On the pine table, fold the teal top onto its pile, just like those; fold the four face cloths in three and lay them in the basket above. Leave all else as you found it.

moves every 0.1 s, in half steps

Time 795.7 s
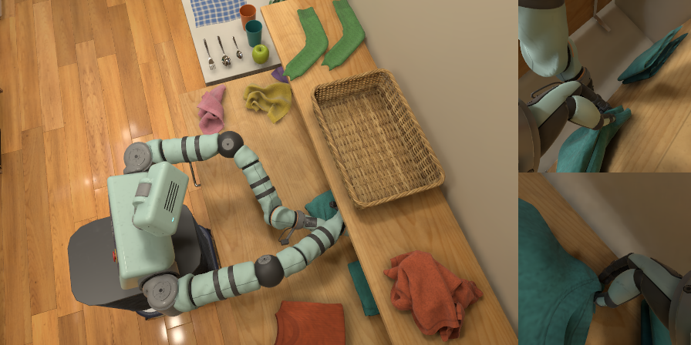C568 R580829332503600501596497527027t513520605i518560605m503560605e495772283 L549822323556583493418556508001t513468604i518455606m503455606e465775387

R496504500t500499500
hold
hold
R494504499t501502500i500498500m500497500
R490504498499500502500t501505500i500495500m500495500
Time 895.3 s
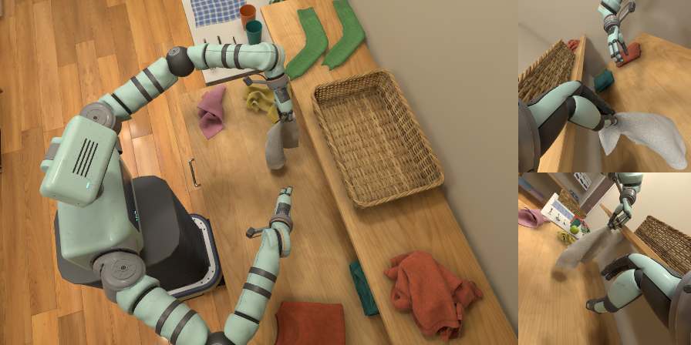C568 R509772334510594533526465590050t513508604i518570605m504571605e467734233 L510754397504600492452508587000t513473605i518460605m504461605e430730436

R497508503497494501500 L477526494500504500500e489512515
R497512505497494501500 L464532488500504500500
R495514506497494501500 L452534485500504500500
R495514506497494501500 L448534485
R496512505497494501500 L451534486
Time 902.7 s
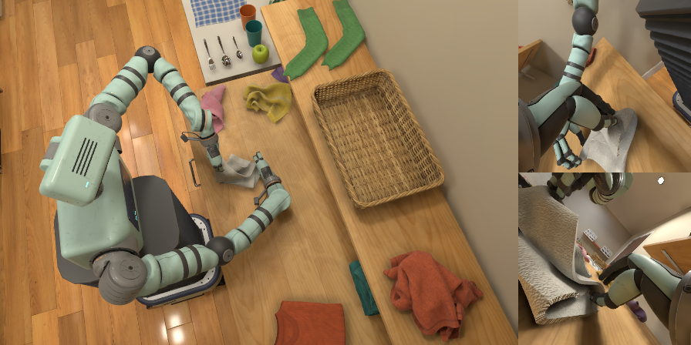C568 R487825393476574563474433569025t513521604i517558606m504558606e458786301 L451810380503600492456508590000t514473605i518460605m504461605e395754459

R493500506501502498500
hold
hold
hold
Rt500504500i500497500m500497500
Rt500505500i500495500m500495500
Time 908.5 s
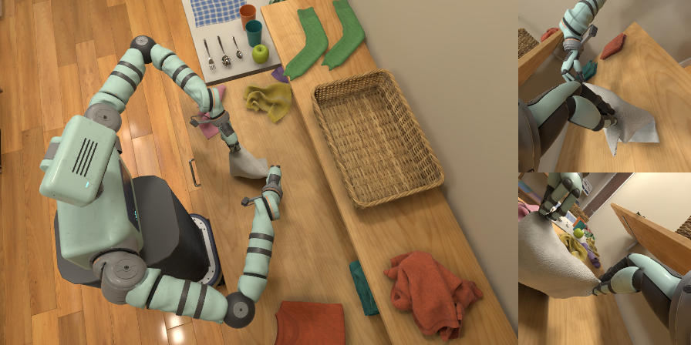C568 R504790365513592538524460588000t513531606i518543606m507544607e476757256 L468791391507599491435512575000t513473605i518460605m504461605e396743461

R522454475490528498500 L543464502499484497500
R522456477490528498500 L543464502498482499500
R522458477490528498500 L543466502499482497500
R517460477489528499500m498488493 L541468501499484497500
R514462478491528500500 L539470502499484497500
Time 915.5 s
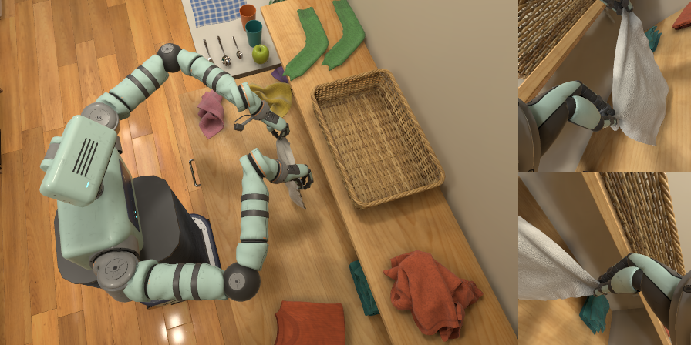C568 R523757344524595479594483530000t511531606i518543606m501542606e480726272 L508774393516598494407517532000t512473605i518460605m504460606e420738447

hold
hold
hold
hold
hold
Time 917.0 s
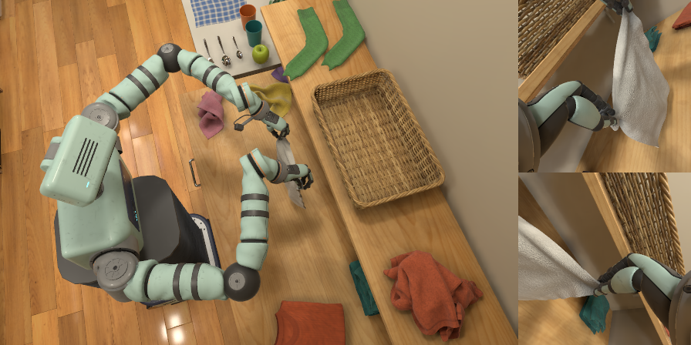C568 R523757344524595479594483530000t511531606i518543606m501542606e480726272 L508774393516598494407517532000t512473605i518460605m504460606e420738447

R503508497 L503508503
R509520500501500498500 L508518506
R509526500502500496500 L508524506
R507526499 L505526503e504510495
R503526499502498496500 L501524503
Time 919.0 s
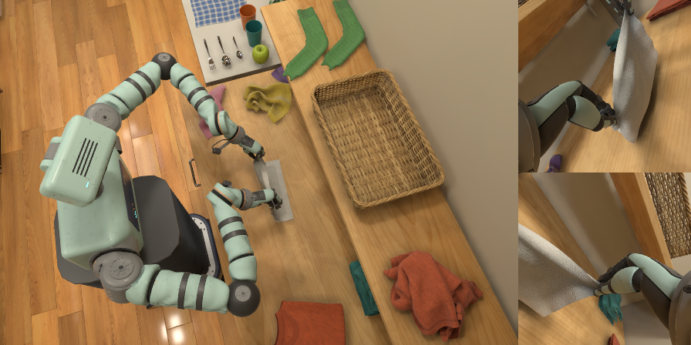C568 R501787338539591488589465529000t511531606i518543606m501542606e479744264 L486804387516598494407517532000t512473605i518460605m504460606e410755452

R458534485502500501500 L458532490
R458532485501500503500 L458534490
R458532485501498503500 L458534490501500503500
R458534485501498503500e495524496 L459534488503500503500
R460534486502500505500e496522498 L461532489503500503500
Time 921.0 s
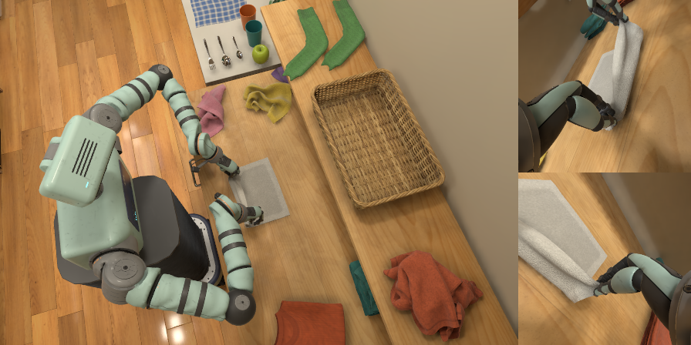C568 R483815332495599484595510531000t511531606i518542606m501542606e476758259 L463825380503600499405504532000t512473605i518460605m504461606e402769452

R518514504499500513500 L499498502501500503500
R517512506499500511500 L500498500501500503500
R515512505500500509500 L498500499501500503500
R514514502500500509500 L498500499501500503500
R514516502500500509500 L500498500
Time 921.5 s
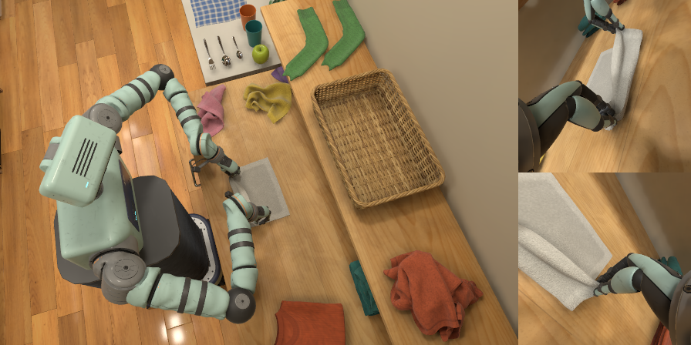C568 R488820334484597483593521530000t511531606i518542606m501542606e476759260 L463825380500600500405501532000t512473605i518460605m504461606e403768451

R514516502499500506500
R512514503500500504500
R510512502501500503500 L500498500
R506506501
hold
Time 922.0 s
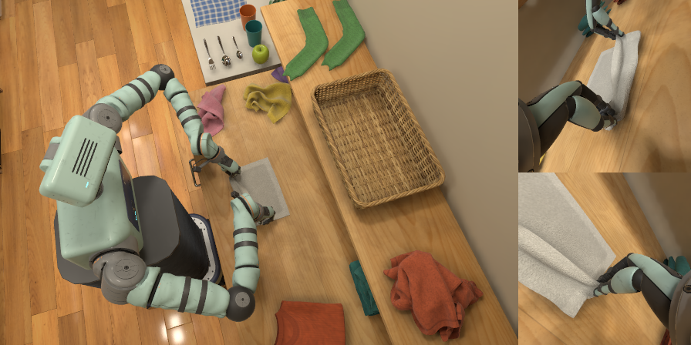C568 R491823335481597483592524530000t511531606i518542606m501542606e475761261 L463825380500600500405501532000t512473605i518460605m504461606e404768451

R498498499500500500500
hold
L497496501501500503500
R498500499501500503500 L502498505501496503500
R499504502502500505500 L506498511500490500500
R498506504504502506500 L508498512501488498500
R498504504504502506500 L508498512500490500500
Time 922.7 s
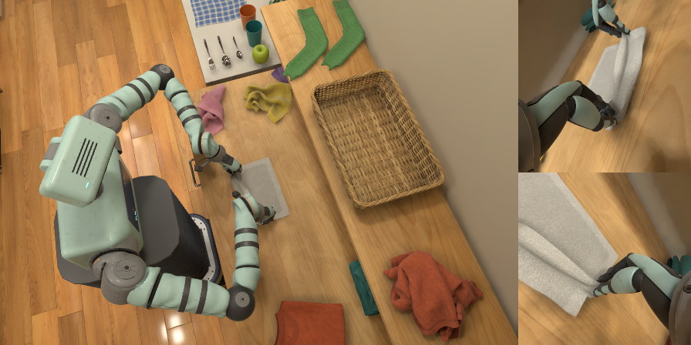C568 R491825335478596484592526530000t511531606i518542606m501542606e475762261 L464825382500600500404500528000t512473605i518460605m504461606e404768451

L503500508500494500500
hold
R498498499
hold
Lt504472488
Rt504524491i498489495m502495496 Lt503480492i499509495m500503497
R500496500t502504497i500507501m502507499 Lt501495498i500493501m499489500
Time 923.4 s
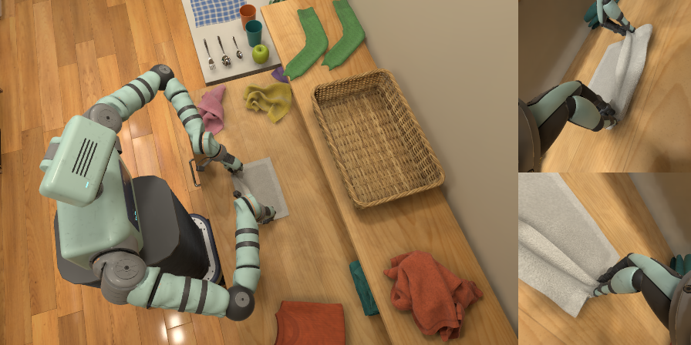C568 R491825336476596485591528530000t511531606i517543606m501542606e475763261 L465825383500600500403500524000t512473605i519460605m504460605e404768451

Rt502490498i500515500m501514500 Lt500506499i499482501m499479501
Rt502488498i501518500m501515500 Lt500513501i498481501m499482501
Rt501487499i501513499m501512500 Lm500489500
Rt500494500i500504500m501505500 Li499494499
Ri500499500 Li499498500
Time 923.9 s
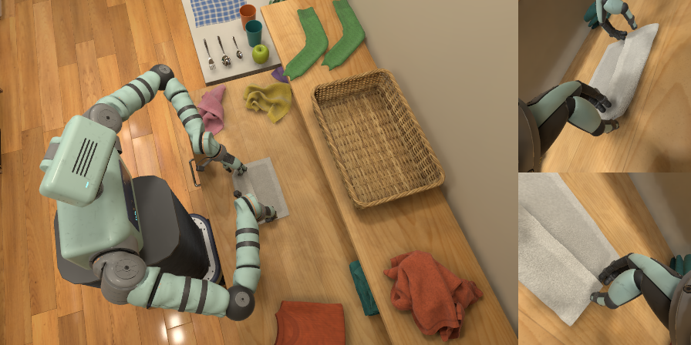C568 R491825336476596485591528530027t513520604i518560606m503559605e475763262 L465825383500600500403500524026t512480604i519441605m503441605e403768451

hold
L498496499
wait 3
R500498500
hold
R501498498
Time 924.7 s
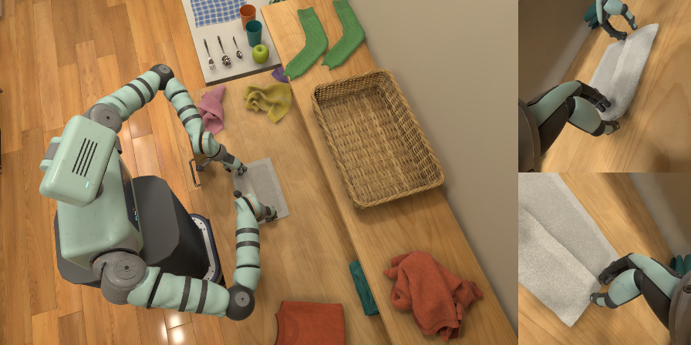C568 R491825336476596485591528530026t513520605i518559606m503559606e475763262 L465825383500600500403500524028t512481605i518441606m503440605e403768451

R501496498
hold
hold
R498498499
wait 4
R497498501
hold
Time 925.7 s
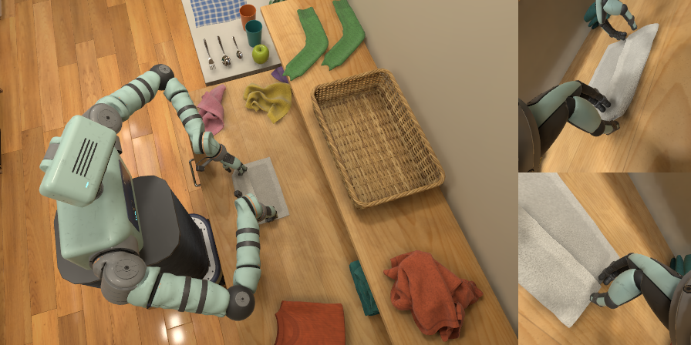C568 R492825336476596485591528530026t513520605i518559606m503559606e475763262 L465825383500600500403500524028t512481605i518441606m503440605e403768451

hold
hold
R501486498502500496500t500495500i500505500m500505500 L498484499t500505500i500495500m500495500
R503476497503500495500t500491500i500510500m500509500 L500472500499498497500t500508500i500491500m500491500
R504472495505500494500 L502466501500496496500
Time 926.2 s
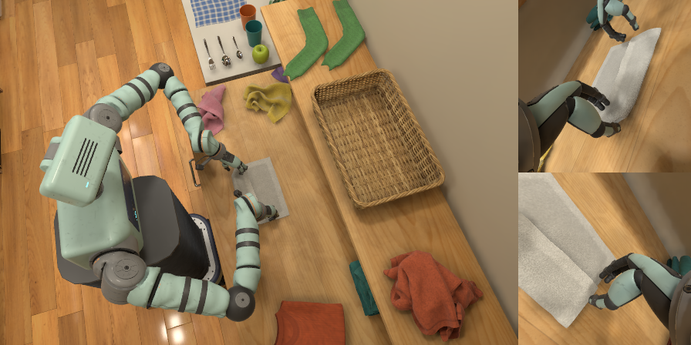C568 R492823336478597486592525530035t512516605i518563606m503564606e475762261 L465823383501600500403501524036t512485605i518436606m503436605e404767452

R504470495506500492500 L505464503500494496500m500496500
R505466498505500489500 L507464503498492495500
R508466502506500487500e503482493 L509464504499490493500
R507464503509498484500 L515464507500488491500
R506464505510496483500 L518464508499486493500
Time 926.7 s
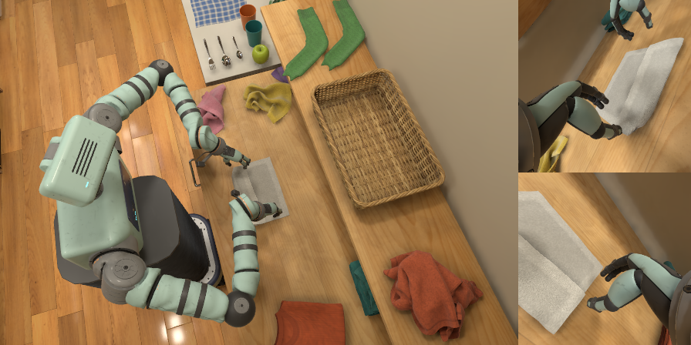C568 R495814337491599493594511533045t512511605i518568606m503568606e476758258 L469813385507600499401507514044t512489605i518432606m503432605e404764453

R507466508511496481500 L522466510499484493500
R509468509511494481500 L525470512500482491500
R507470508511492481500 L527474513500480491500
R507472510510492478500 L527476513500478491500
R508474510510494478500 L525480512502480492500e519498491
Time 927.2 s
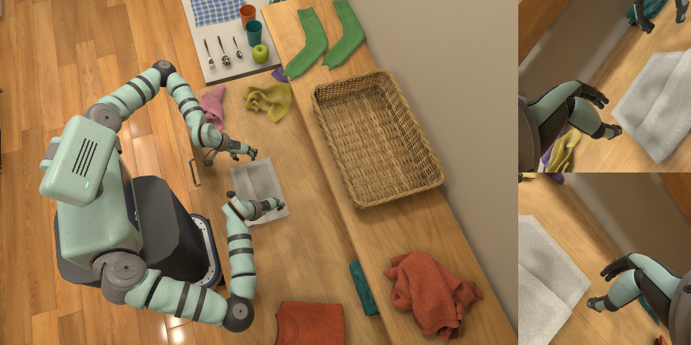C568 R498807339508600502592492538045t512511605i518568606m503568606e475757255 L476806388514599500401514497044t512489605i518432606m503432605e407763451

R507478510510494483500 L524482511503484493500
R502486505507496490500 L513488506502490496500
L504494502
hold
hold
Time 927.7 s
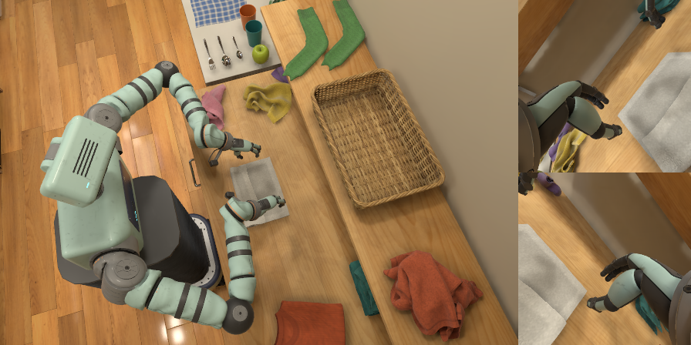C568 R500804341516598507590482540045t512511605i518568606m503568606e475758253 L480804390517599502402517490044t512489605i518432606m503432605e409763450

R478506496503498495500t500504500i500497500m500497500 L478504490502500492500t500496500i500503500m500503500
R455512493506496487500i500498500m500498500 L460512482500502485500i500502500m500501500
R444516492508494482500t501512499i500494499m500496499 L453516478502502481500t501489498i500507499m500504499
R442518493508494482500t500502500i500498500m500499500e482538487 L454520476503502479500t500498500i500502500m500501500
R442524491508494482500t501509498i500493499m500495499e478540490 L455524477503502479500t501491498i500507499m500504499
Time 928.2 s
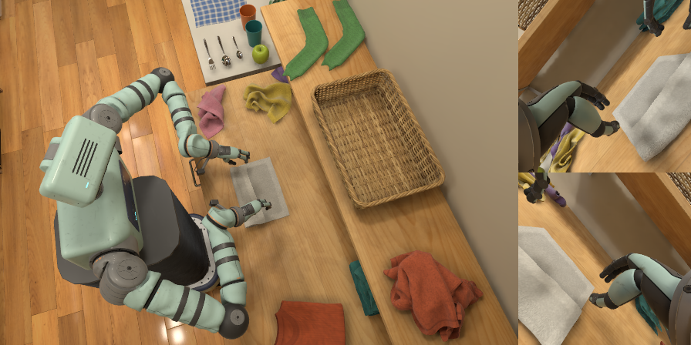C568 R489808340527595513586470542033t513519604i518564605m503565605e471766251 L471808386530595503405530491033t513481604i518437605m503435605e403771450

R446528493511494481500t500496500i500499500m500499500e475546488 L457528478501504478500t500504501i500499500m500501500
R451532493512496479500i500501500e472550489 L463532481502504477500i500499500
R453536492512496479500e471548491 L468534483502504477500
R459540494511494481500 L474538486502506477500
R465540495510494483500 L477540487501506478500
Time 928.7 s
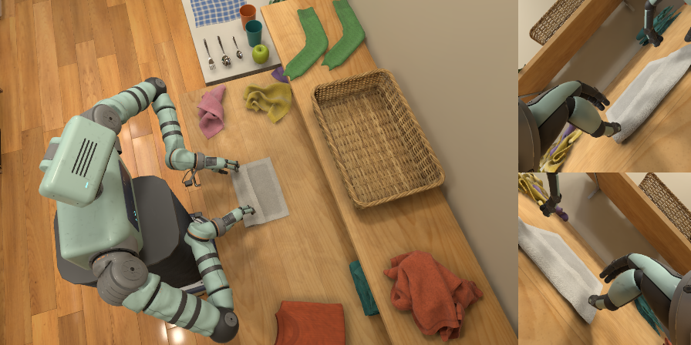C568 R476819338545586526575448542036t513515604i518564605m503564605e463778248 L462818381551586503414552496036t513485605i518437605m503436605e393782448

R477534498506496487500 L484536491500504485500
R489528499503498493500 L493528497e496510494
R497524501 L500522500e503504497
R502518501 L504516500e504504495
R505512503 L504510500e504502495
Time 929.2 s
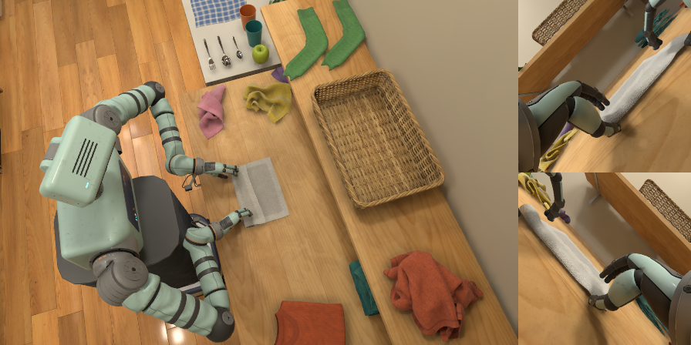C568 R474826339548583528572444541036t513515604i518564605m503564605e460784248 L462826380555583502417555497036t513485605i518437605m503436605e391786447

R505506503 L504508500
R502502501
L502502501t500501500
hold
L502500501t500502500
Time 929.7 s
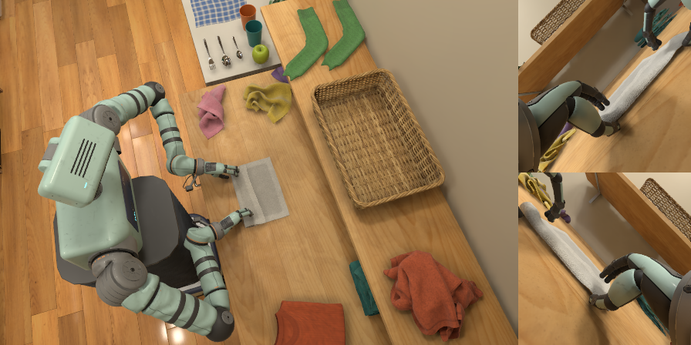C568 R475827339548583529572444541034t513516604i518564605m503564605e460784248 L462827380555583502417555497034t513483604i518437605m503436605e391786446

R502500501t500501501i500497500m500497500 Lt500499500i500502500m500502500
Rt500503501i500495500m500495500 L502500501t500496500i500505500m500504500
R504502502t500503500i500495500 L504500502m500504500
R504502502t500504500i500495500m500495500 L504500500t500497500i500505500m500504500
R502500501t499503500i500495500m500495500 Lt500497500i500505500m500504500
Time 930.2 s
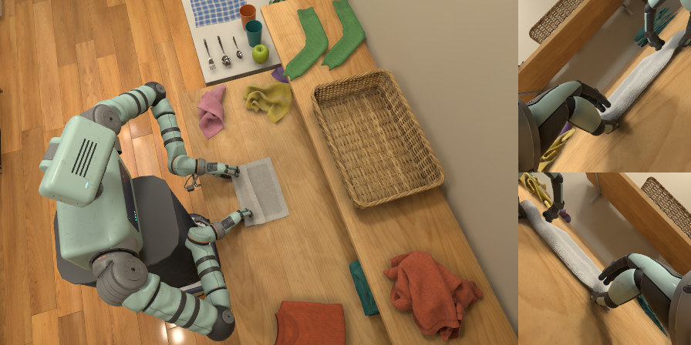C568 R475827339548583528572444541023t513522604i518557605m504557605e460784249 L463827380555583502417555497024t513479604i518442605m504441605e392786446

R502500501t499503500i500495500m500495500 L500498500t500497500i500504500m500504500
R502500501t500503500i500495500m500495500 L502500501t500497500i500505500m500504500
R502500501t500503500i500495500m500495500 Lt499497500i500505500m500504500
R504500502i500495500m500495500 L503498499t499497500i500505500m500504500
Rt500503500i500495500m500495500 L503500499t500497500i500505500m500504500
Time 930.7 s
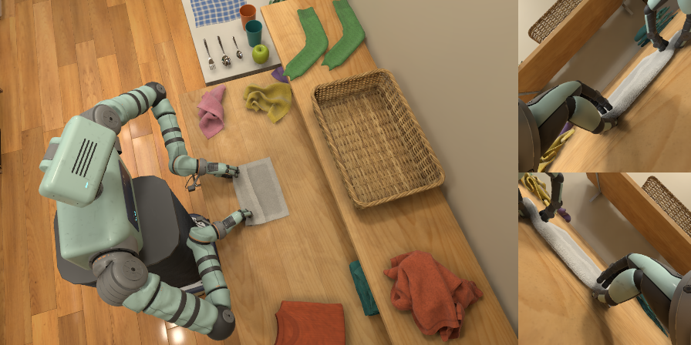C568 R476828340548583528572444541011t513526604i518550606m504550605e460784249 L464828380555583502417555497013t513474604i518450605m504447605e392786446

R502500501t500503500i500494500m500495500 L503500499t500496500i500505500m500504500
R502500501t500503500i500494500m500495500 Lt500496500i500505500m500504500
R502500501t500503501i500494500m500494500 L502498501t500496500i500506500m500505500
Rt499504500i500493498m500494499 Lt500496500i500506499m500505500
Rt499500500i500492498m500492499 Lt500495500i500507498m500505500
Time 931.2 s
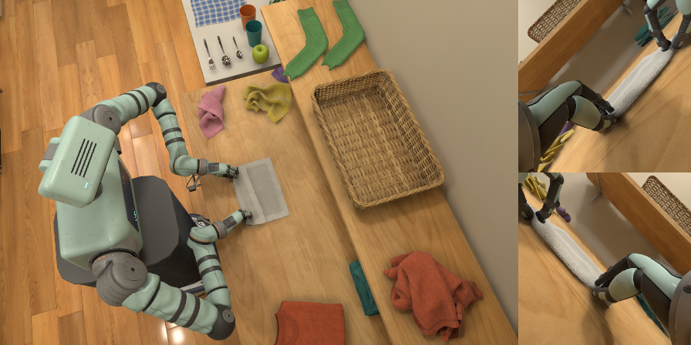C568 R477828340548583529572444541003t514529605i518543606m503545607e461783249 L464828380555583502417555497004t513471605i518456606m504454605e393786446

Rt499502499i500495498m500494498 Lt500494500i500507498m500505500
Rt500512497i499494498m501495497 Lt500498500i499502500m500506500
Rt501521492i498489495m501493495 Lt500498499m500506499
Rt502527488i498484492m501491494 Lt500491497i498506498m500503498
Ri499483492m500490494 L498500499t501481494i498512496m500505497
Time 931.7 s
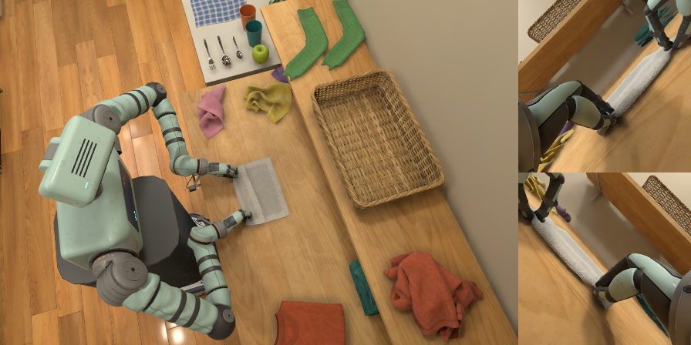C568 R477828340548583529572444541000t513530605i516542605m504543606e461784249 L465828380555583502417555497002t513472605i518457606m503457606e393786446

Lt503472489i498517492m501508495
Lt503470487i498519491m501509495
Rt502526489
R500498500 L500498500
R504492500498500504500t502526488e509490504 L504492502499500502500
R508484502496500505500t502526488i499483491m503490495e514482504 L507484503499500506500t503471487m501510494
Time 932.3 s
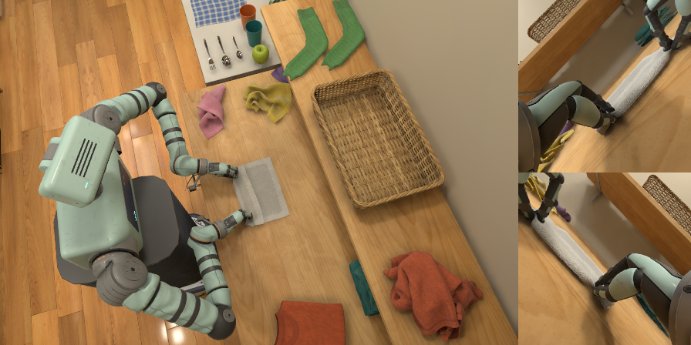C568 R477828340547583528572445542000t514530605i517542605m501543605e462783250 L465827380555584502417555497000t513469605i519457606m503457606e393786446

R510478502495500506500e514480502 L509478504500500509500
R513474501496502509500m502495498e515478500 L510474502500500509500
R513472501496502509500t504519491 L510474502499500511500
R510472502494500508500i498484492 L512472503499500511500
R510476502494500508500 L509476504500500509500
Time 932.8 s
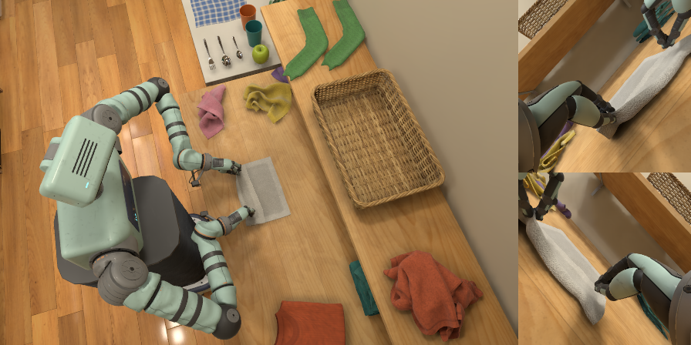C568 R481822341541588524576453544000t514537603i518542605m506537603e465777250 L468822381547588501412547497000t513469605i519457606m504457606e397781448

R508478502497500507500i498484492m498497497 L507480503501500507500
R504486500 L502488501500500504500
Rm499497498 L500492500
Rt503515493i498487494m501498499
Rt502506497i499493497m500500501
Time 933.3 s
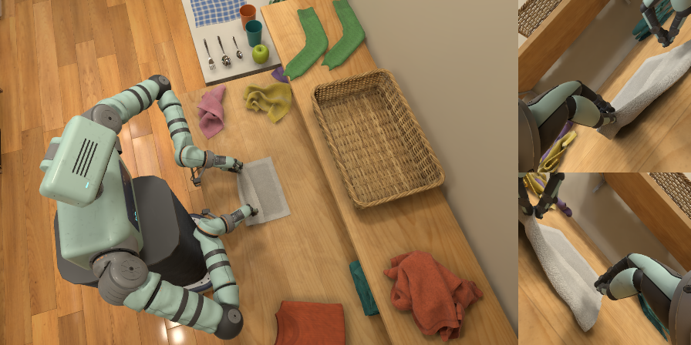C568 R482819341538590522578456545000t512539602i518541605m503538603e467775250 L469819382543590501410543497000t513469605i519457606m504457606e398779448

Rt501501498i500496498m500502501
R496498500498500504500t500495500i501502500m499508502
R492498498497502505500t499484501i502514502m499519503
R493498497495502506500t499477501i501522501m499521502
R491500496494502508500t500480501i500520500m500518500
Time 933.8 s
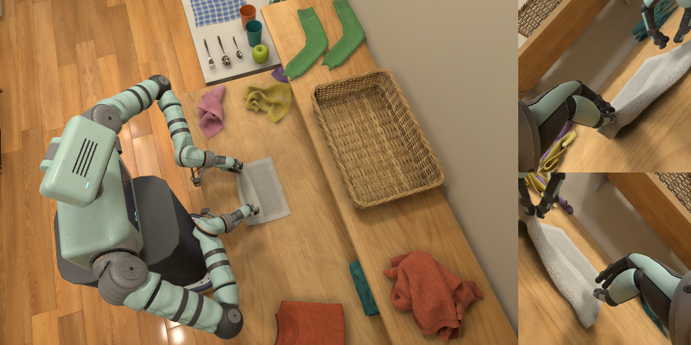C568 R481819341535592520580460545017t512524603i520554607m502554606e467775250 L469819382543590501410543497000t513469605i519457606m504457606e398779448

R491500496496502509500i499512499m501511499
R491502496497502507500t500496500i498505499
R493502497495502506500e504496506
R490504498497502507500t500500501i499500500e504496506
R490506498497502507500t501501501
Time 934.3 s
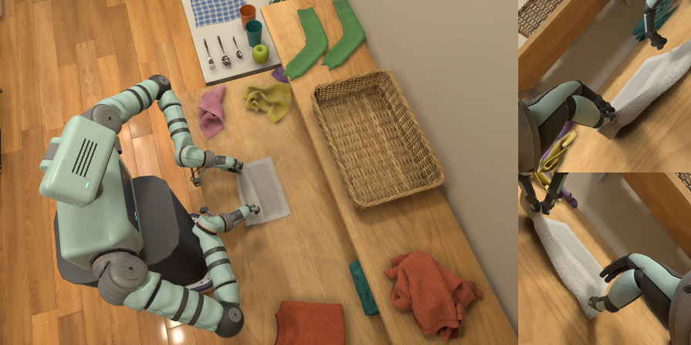C568 R479821340528595516583468545039t512513604i518565606m503565605e467774251 L469819382543590502410543497000t513469605i519457606m504457606e398779448

R491508496497500507500
R491510496497500505500
R491514496496500505500
R493514497
R496512498498500504500
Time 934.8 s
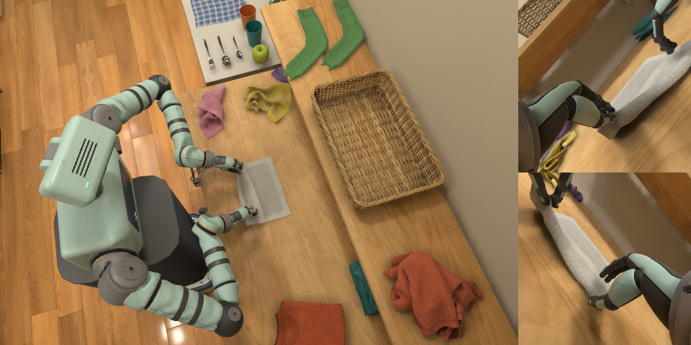C568 R477825339524596513585473545038t513514605i518565606m503565605e467776251 L469819382543590501410543497000t513469605i519457606m504457606e398779448

R498512499
R500510500499500502500
R500510500499500502500
R500508500
R498504499
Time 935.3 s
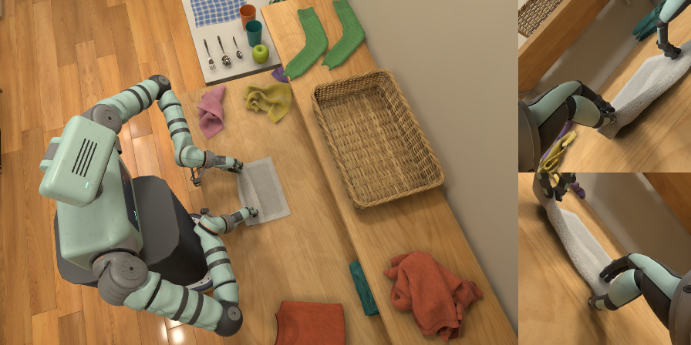C568 R477828339521597512586476546038t512514604i518565606m503565605e466777252 L469819382543590501410544497000t513469605i519457606m504457606e398779448

hold
hold
Rt500498500
Rt500502500i500496499m500497500
R500502500502500496500t500504500i500494499m500495500
R500504500503500493500i500494500
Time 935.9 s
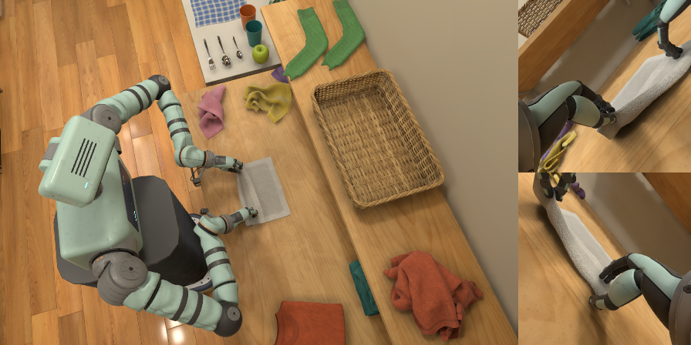C568 R477828339522597513585474545032t512516604i518561605m503561605e466777252 L469819382543590501410544497000t513469605i519457606m504457606e398779448

R500504500504500491500t500504500i500496500m500495500
R500504500505500489500t500504500i500496500m500495500e496506500
R500504500505500489500i500495500m500495500
R500504500504500491500t500503500m500495500
R500504500506500492500t500503500i500495500m500495500
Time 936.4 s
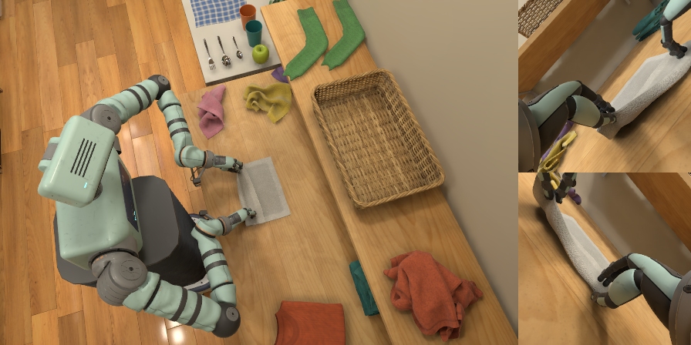C568 R477828339530594516583466544019t512522604i518554605m504554605e465778251 L469819382543590501410544497000t513469605i519457606m504457606e398779448

R500504500506500492500t500502501i500495500m500495500
R500504500504500491500t500502501i500495500m500495500
R500504500505500489500t500502501i500495500m500495500
R502504501505500489500t500502501i500495500m500495500
R502504501504500491500t500503501i500494500m500495500
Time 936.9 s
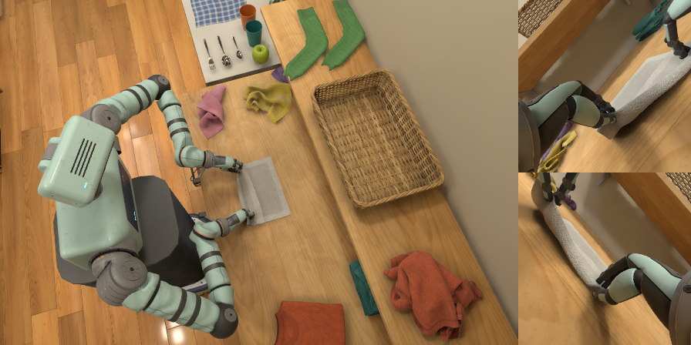C568 R477828339537590520580457543006t513528604i518547606m503548606e463781250 L469819382543590501410544497000t513469605i519457606m504457606e398779448

R501506498504500491500t500503501i500494500m500494500
R501506498503500493500t500504500i500493499m500493499
R500506500503502495500t499500500i500492498m500492499
Rt500507498i499493498m500494498
R502506501500500500500t501517494i498487495m501492495
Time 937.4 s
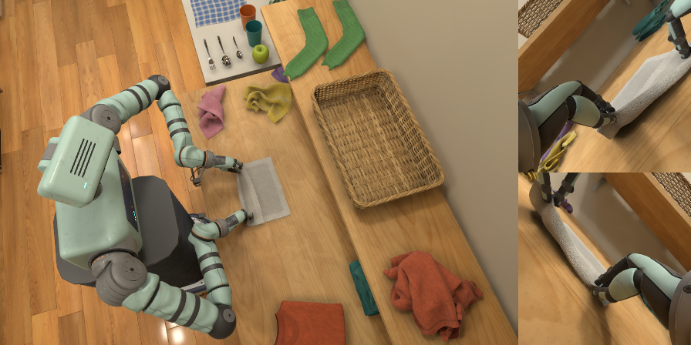C568 R477828339542588522578453541002t513529605i519543606m503545607e462782250 L469819382543590502410544497000t513469605i519457606m504457606e398779448

Rt502526489i497482492m501489493
R501506498t502527488i497482491m501488493
Rt502527488i496482491
hold
hold
hold
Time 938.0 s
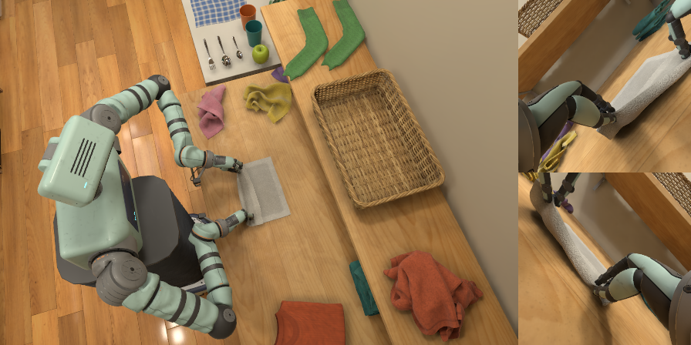C568 R478828339541588523578453541000t514531605i519543606m501544606e462782250 L469819382544590501410544497000t513469605i519457606m504457606e398779448

R504496500499500502500
R508488502498498504500e514484504
R512480503498498504500m503490495e518476504
R514474504498498504500
R512470503498498504500
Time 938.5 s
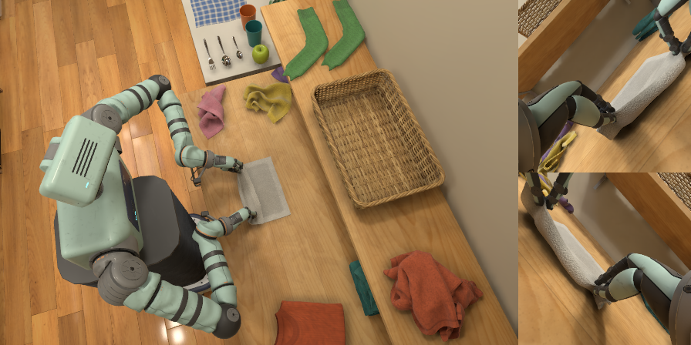C568 R481824340538590522579456543000t514531605i519543606m502543606e465778250 L469819382543590501410543497000t513469605i519457606m504457606e398779448

R510470502497498503500
R510474502497498503500
R509480504498498504500
R505486503
R500492500
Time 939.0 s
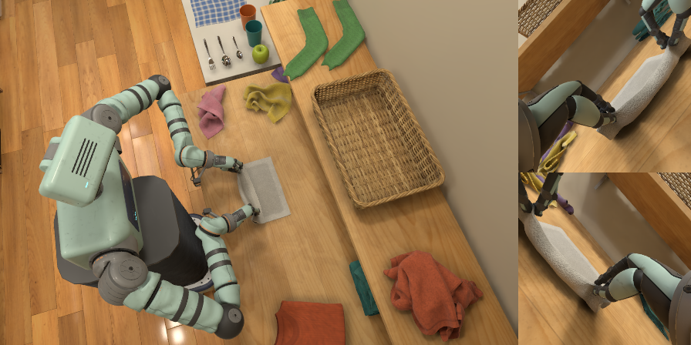C568 R483820341535591521579459545000t514531605i519543606m502543606e467774250 L469819382543590501410543497000t513469605i519457606m504457606e398779448

hold
hold
R504492500497500505500 L504490502500500504500
R508484502494500508500 L511482505499498511500
R513480501493502510500 L515480507500498515500e527472504
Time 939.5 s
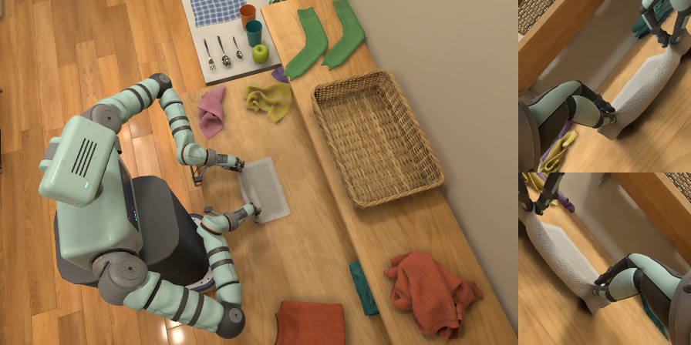C568 R484818341532593519580463546000t514531605i519543606m502542606e468772250 L470818383540592502408540496000t513469605i519457606m504457606e400777448

R514480502492502512500e518468508 L517480506499498517500
R516482503491502514500 L519480507499498517500
R518482504491502516500 L521480507501498518500
R522484506492502516500 L523482508500498520500
R523484506492502516500 L524484509499498522500
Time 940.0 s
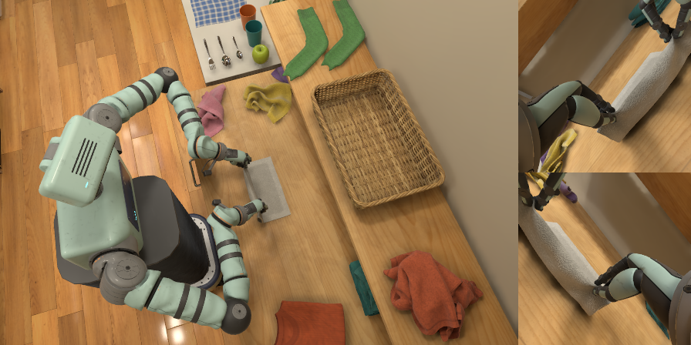C568 R489814342518598510586479547000t514531605i519543606m502542606e473763253 L476813385521598501403521494000t513469605i519457606m504457606e407769449

R528486506490502517500 L529486509498498523500
R530488507489500519500 L531488510498498523500
R531492510488500521500 L531492510498498523500
R531498510489502519500 L531498510498500523500
R532504508489502519500 L531504510498500523500
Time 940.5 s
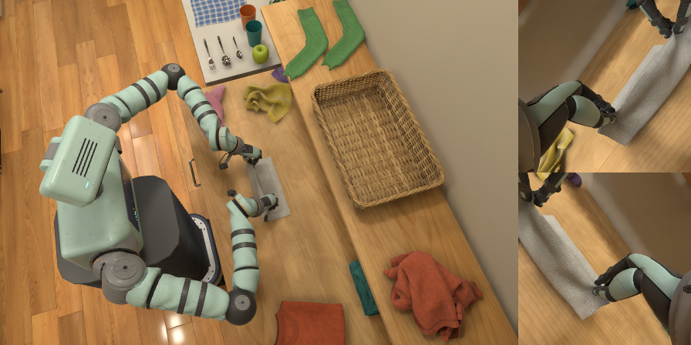C568 R498813345499600500588501547000t514531605i519543606m502541605e476756259 L484812387499600499400499493000t513469605i519458606m504457605e416761446

R532508508488502521500 L531508510498498523500
R530510507489502519500 L531512510500498524500m500509495
R530514507491502520500e508492535 L529516509499498522500
R525514507492500518500 L525516507500498520500
R522516506490500517500 L523518508500500520500
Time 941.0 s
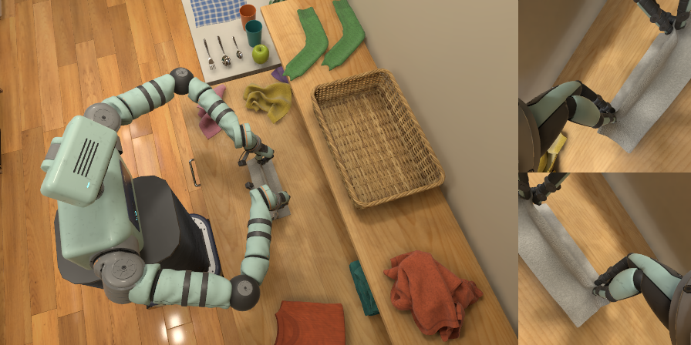C568 R505817347480598491587522545000t514531605i519543606m502541605e479753267 L492816389477597498403477491000t513469605i519458606m504458605e424759440

R520516505491502516500 L521518507499500517500
R518518504491502514500 L519520507500498515500
R516518503492502512500 L517520506500498515500
R514516504492500512500 L514518504500498515500
R512516503495500511500 L512518503499498513500
